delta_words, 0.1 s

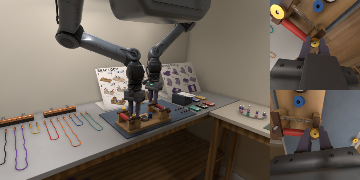R 117 353 986, 0 100 0, -79 0 61, 24. L 3 351 785, 0 100 0, 94 0 -35, 24. Base. Camera 457, 1 28 96, 100 -2 0

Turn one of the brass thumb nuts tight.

R down 1 cw 26 close 4 L down 2 cw 26 close 4 B500500500
